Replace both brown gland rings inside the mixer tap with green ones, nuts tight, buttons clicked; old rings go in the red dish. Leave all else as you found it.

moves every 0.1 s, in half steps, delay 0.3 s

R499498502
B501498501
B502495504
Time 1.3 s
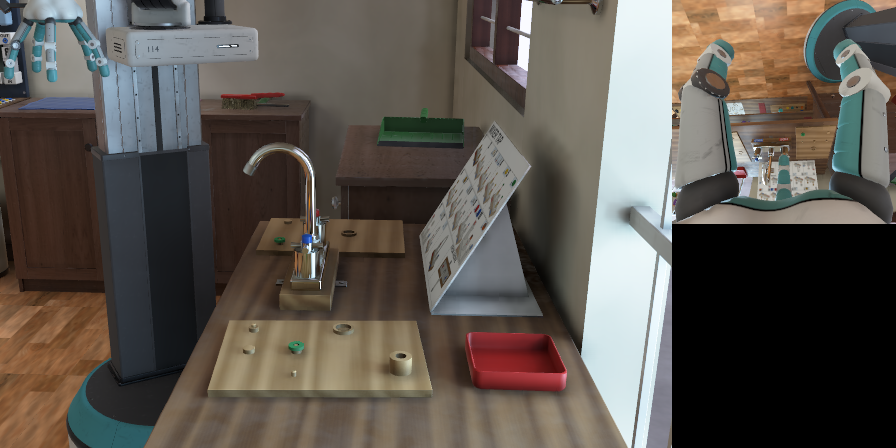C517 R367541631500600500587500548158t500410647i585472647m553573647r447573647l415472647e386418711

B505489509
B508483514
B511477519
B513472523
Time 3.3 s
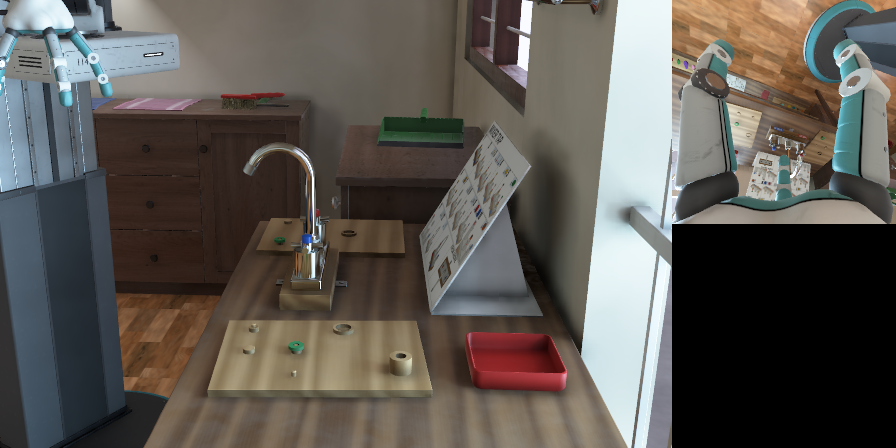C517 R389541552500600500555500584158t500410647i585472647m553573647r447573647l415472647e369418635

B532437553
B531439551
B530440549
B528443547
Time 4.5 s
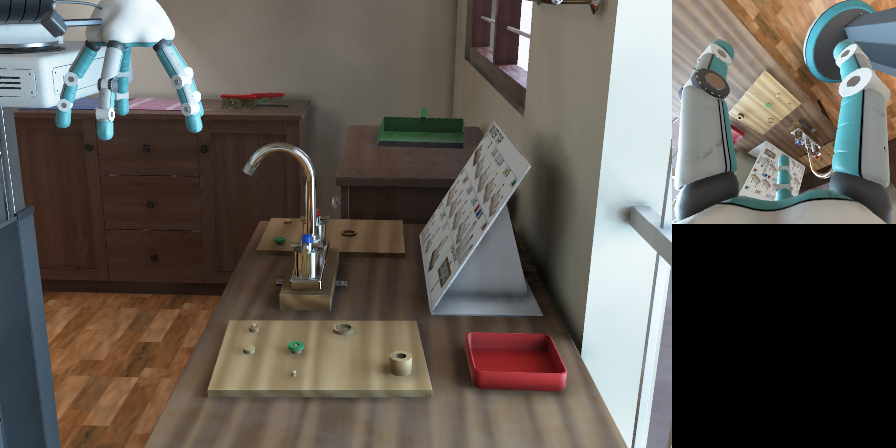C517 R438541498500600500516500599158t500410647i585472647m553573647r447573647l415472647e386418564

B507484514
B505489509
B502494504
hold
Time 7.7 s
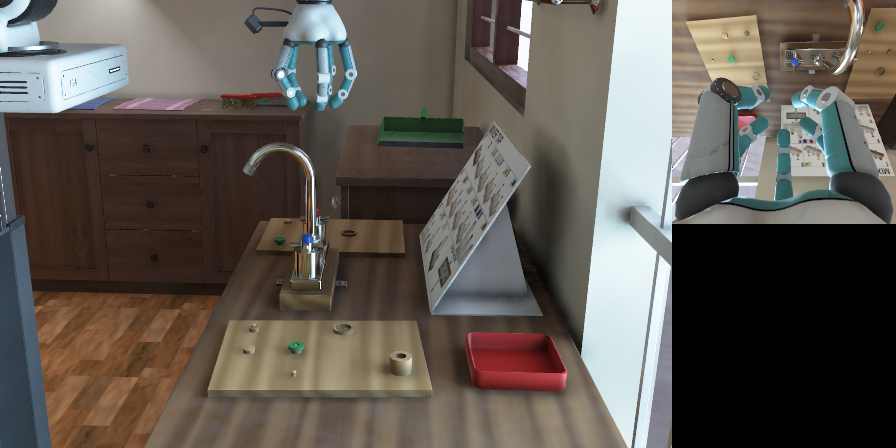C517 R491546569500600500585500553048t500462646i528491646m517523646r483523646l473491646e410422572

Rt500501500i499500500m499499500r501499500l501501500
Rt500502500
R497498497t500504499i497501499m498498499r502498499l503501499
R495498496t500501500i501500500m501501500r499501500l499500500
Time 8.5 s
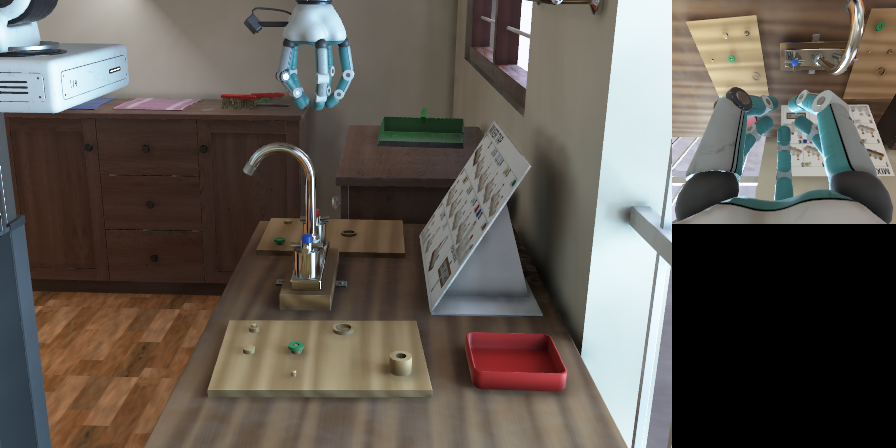C517 R491546568500600500585500553031t500475646i522493646m513519646r487518646l478493646e410422572

R497500497
R497510497e500514500
R496524499e500528500
R498538499e502540501
R498546499e506544500
R499550497e507546498
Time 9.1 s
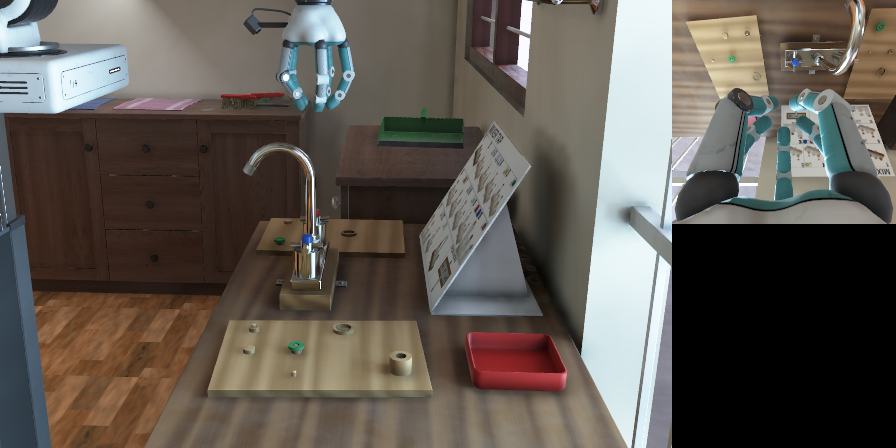C517 R491547568500600500585500553033t500475647i524492646m515520647r485520647l476492647e410423572

R497544497e503544499
R497540497e500542500
R496538499e500542500
R498538499e500542500
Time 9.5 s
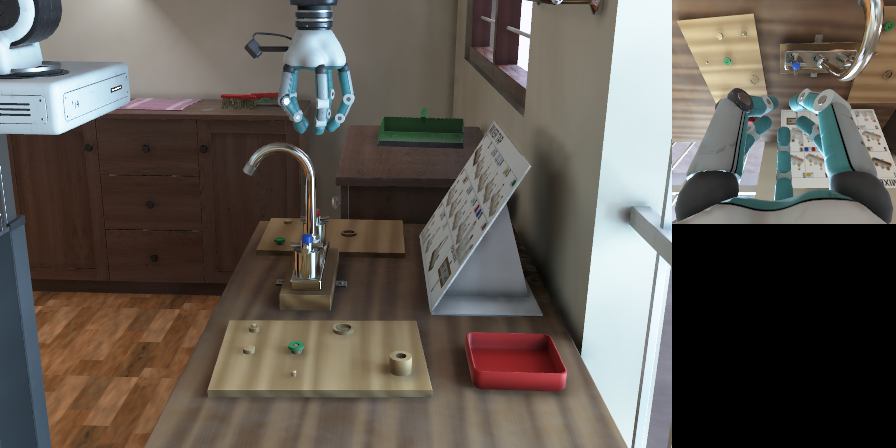C517 R491557568500600500585500553033t500475647i524492646m515520647r485520647l476492647e411432572

R498542499e502544501
R499540497e500542500
R497538497e500542500
R497538497e500542500
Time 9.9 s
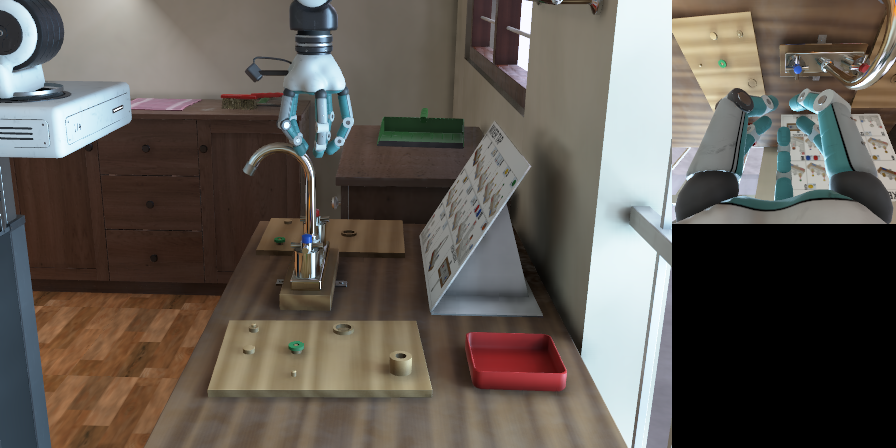C517 R491566568500600500585500553033t500475647i524492646m515520647r485520647l476492647e411441572

R496540499e500542500
R498536499e498542499
R498524499e494536500
hold
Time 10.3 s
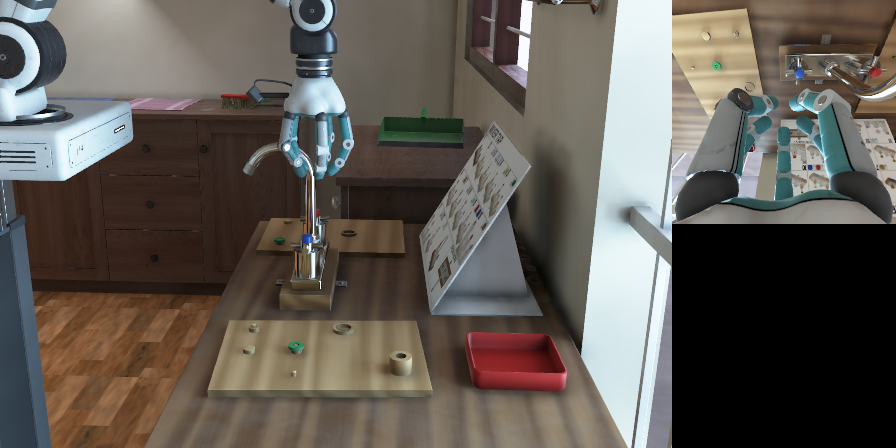C517 R491575568500600500585500553033t500475647i524492646m515520647r485520647l476492647e411450571

hold
hold
R499502497
hold
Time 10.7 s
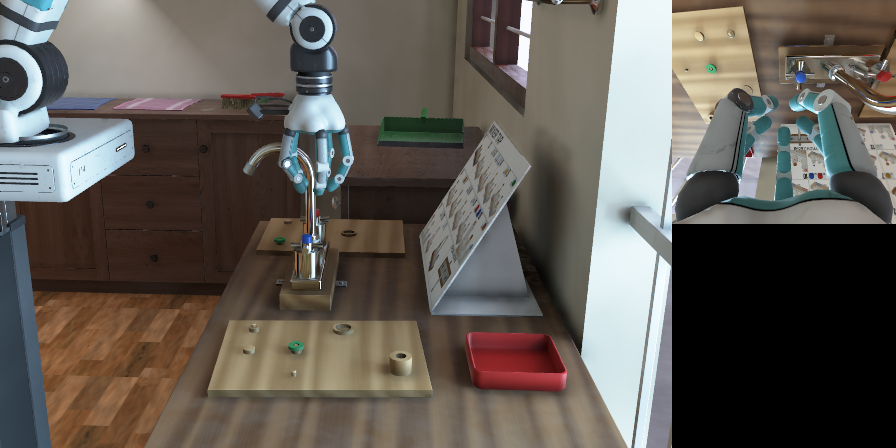C517 R491581568500600500585500553033t500475647i524492646m515520647r485520647l476492647e409457572

R496502499
R491520508
R487542519
R483566530
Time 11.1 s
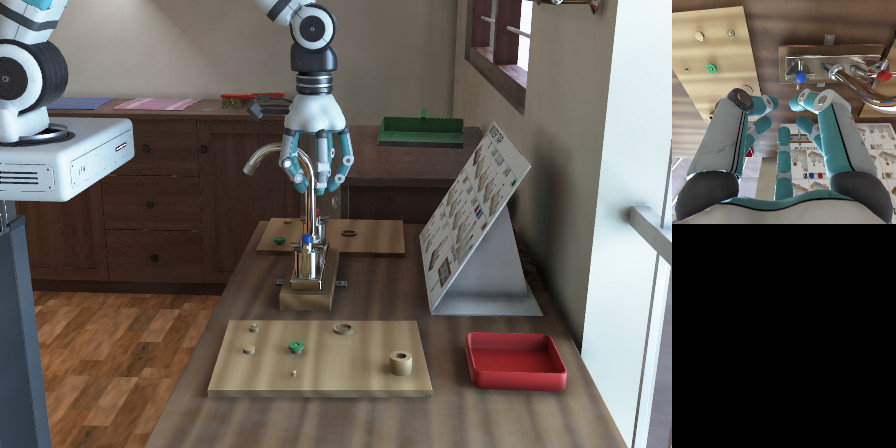C517 R491581568500600500585500553033t500475647i524492646m515520647r485520647l476492647e410456572

R481582536
R482584528502502501500
R488574515
R492552504
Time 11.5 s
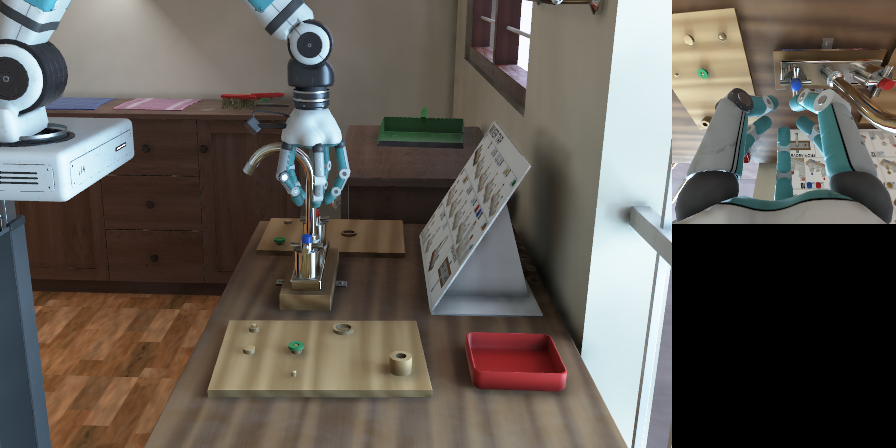C517 R489589572500600500585500553034t500475647i524492646m515520647r485520647l476492647e414458573

R496530501
R496512499
hold
hold
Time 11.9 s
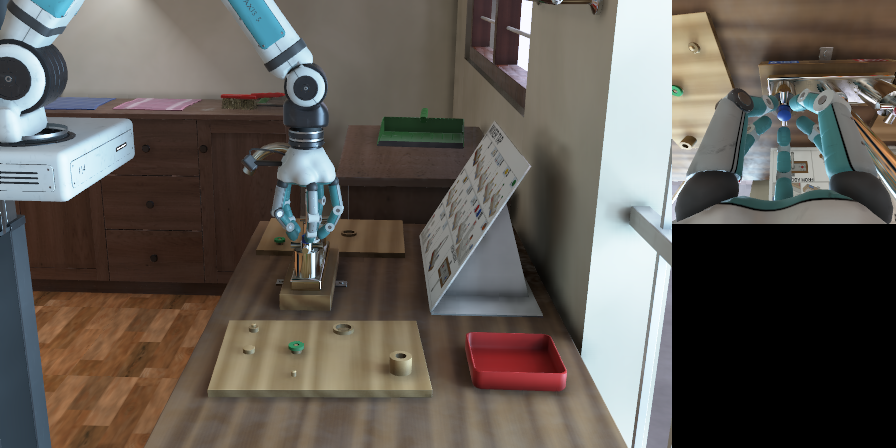C517 R487605577499600500585501552034t500475647i524492646m515520647r485520647l476492647e422464574

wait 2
Rt500503500i498501500m498498500r501498500l503501500
Rt500505500i496501500m497496500r503497500l505501500
Rt500505500
Rt500505500i496501500m497496500r502497500l505501500
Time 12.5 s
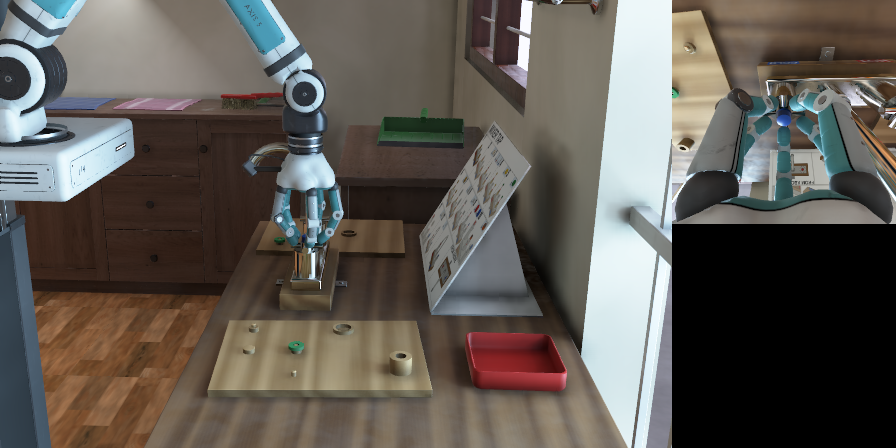C517 R487606577500600500585500552033t500475647i524492646m515520646r486520646l477493647e423464574

Rt500505500i496502500m497496500r502497500l505501500
Rt500505500i496502500m497496500r502497500l505501500
Rt500505500i496502500m497495500r502497501l505501500
Rt500506500i495501500m498495500r502497501l506501500
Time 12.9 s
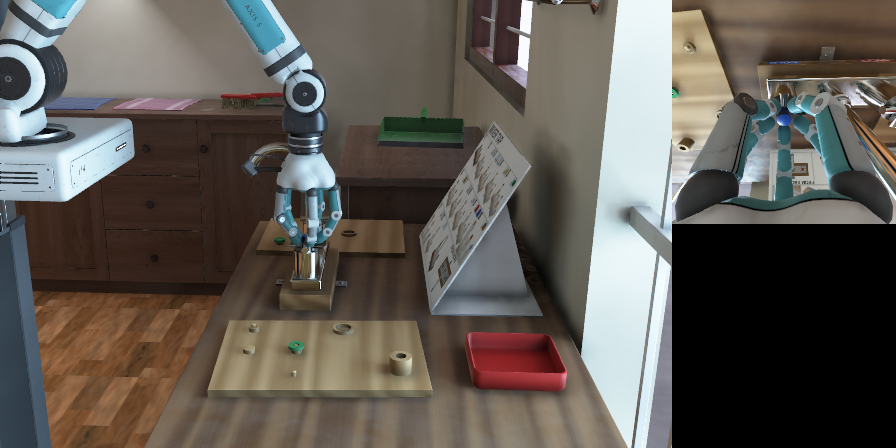C517 R487607577500600500585500552023t500481647i520493646m511516647r488516646l481495647e423464574

Rt500500499i495501500m498494499r503496500l506501499
Ri495501500m499496499r503496500l507501499
Rt500506497i495501498m498494497r503496498l506500497
Rt500516493i485505490m491486490r509488491l516504490
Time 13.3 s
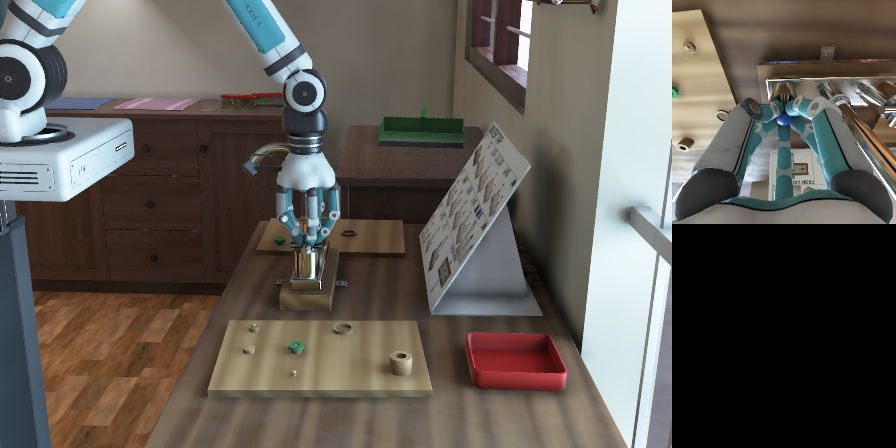C517 R487606577500600500585500552016t500485648i516495647m508514648r490513647l485497648e423464574

Rt500523488i475509481m485478482r514480483l526507481
Rt500524485i471510478m483475478r517477479l530507478
Ri473509479
Rm484475479
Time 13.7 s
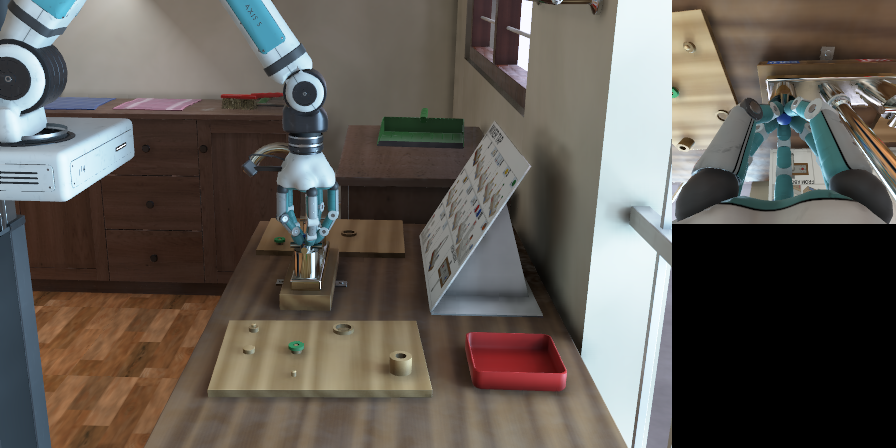C517 R487606577500600500585500552012t500486647i514495647m507512647r492512647l486498647e423464574

Ri474510480l528505479
hold
hold
R496494499
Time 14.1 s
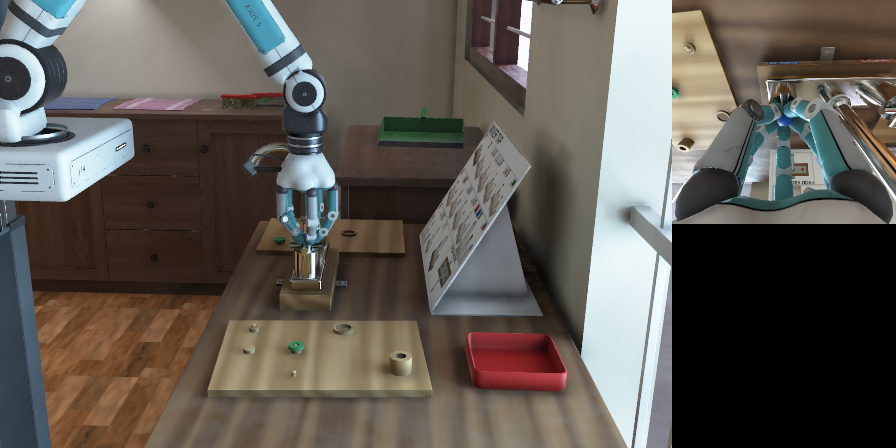C517 R487606577500600500585500552011t500487647i513495646m507512646r491511646l487498646e423464574

R498484499500498500500
R499466497500488500500
R503454492500476500500
R528470467500468500500
R557498444500464500500
R571524429500462500500i474511480r518478480l528504480
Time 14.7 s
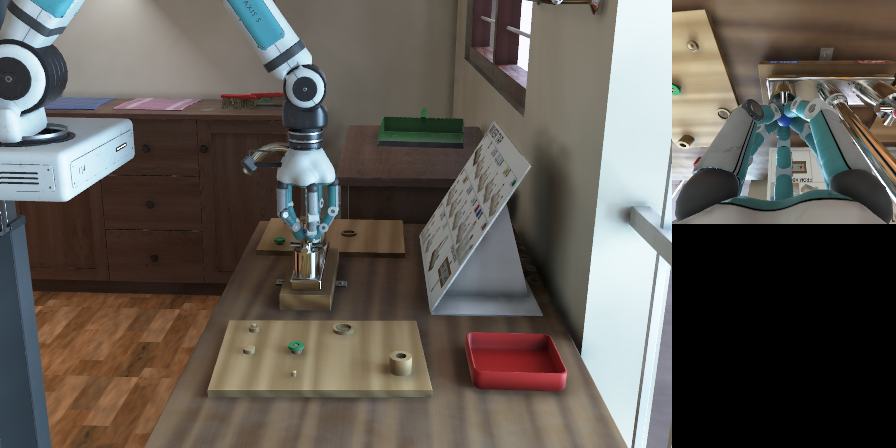C517 R487603577500600500583500555011t500487647i513495646m507512646r492511646l487498646e421463574

R571536429500462500500
R566540430500462500500
R566542432501462498500
R566546432499462497500
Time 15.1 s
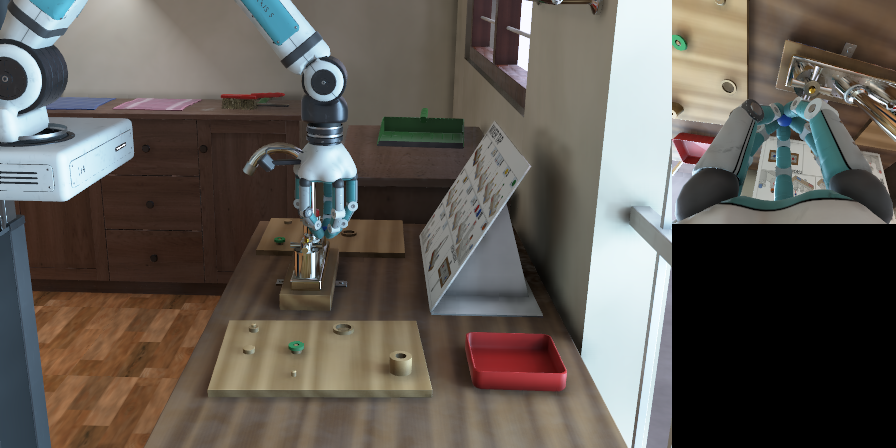C517 R497602567499600500566500575011t500487647i513495646m507512646r492511646l487498646e426466570

R565550434499462497500
R564554437499462497500
R559556440501462498500
R547560450501462498500
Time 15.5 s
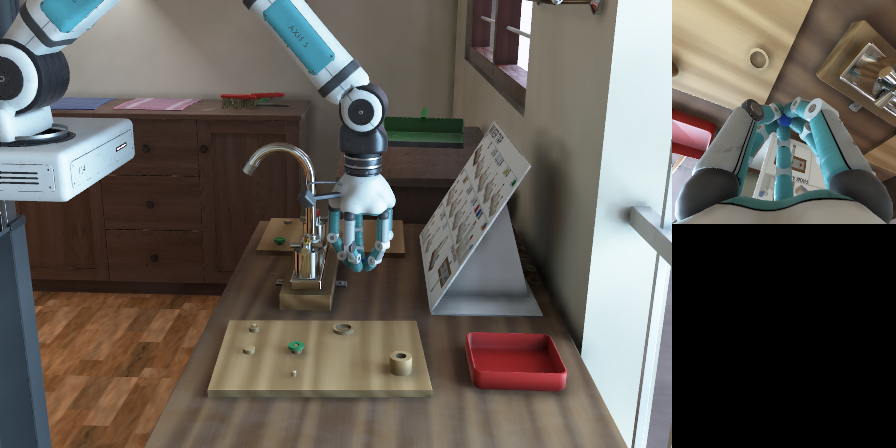C517 R512611552499600501543500590011t500487647i513495646m507512646r492511646l487498646e439479563

R534560463499466497500
R517546482499478497500i474512479m483476479r518479480l529503480
R504528495
R498512499
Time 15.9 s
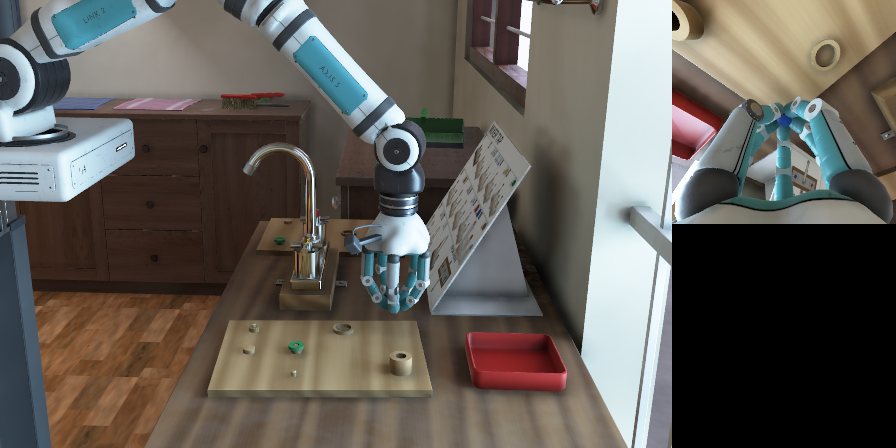C517 R524624539499600501516499599011t500487647i513495646m507512646r492511646l487498646e449495556

R497504501498500499500
hold
hold
hold
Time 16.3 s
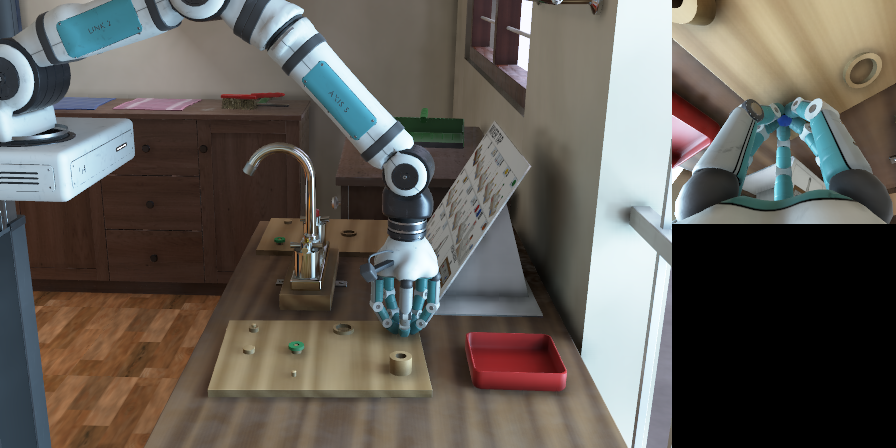C517 R527631537500600500506500600011t500488647i513496646m507512646r491511646l488497646e451502554

Rt500511494i486506491m491486491r511489491l515502491
R498502499502500501500t500499500i499500500m500499500r500499500l501500500
Ri501500500m500501500r499500500l499500500
Rm500501500
R496504501500500500500t500500499i500500499m500501499r500500499l500499499
Rt500499499i500500499m501501499r500500499l499499499
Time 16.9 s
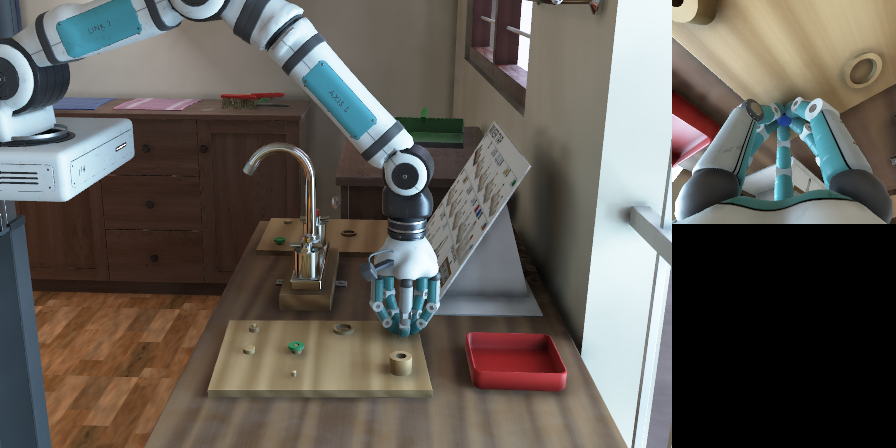C517 R527631537500600500505500600012t500487647i514496646m507513647r491512646l487497647e452502555

Rt500494500i504499500m503504500r498504500l496497500
R496498501t500489500i509497500m507507500r495508500l491495500
R492474504t500485500i514495500m510510500r492512500l487493500
R486446510t500482500i514495500m511511500r491513500l486494500
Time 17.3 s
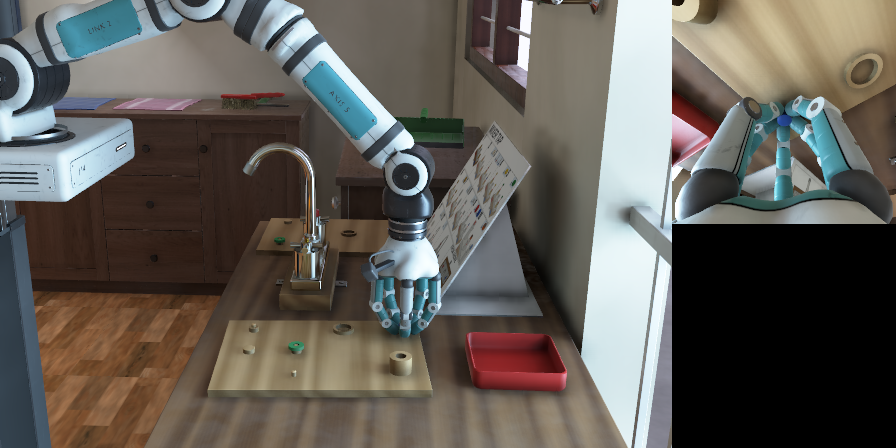C517 R527631537500600500505500600015t500485646i515495646m508514646r490513646l485497646e452502555

R467428529t500490500m507507500r494509500
R445428549t500497501i504499501m503504501r497504501l495499501
R432432561m500501501r500500501
R429438564t500502500
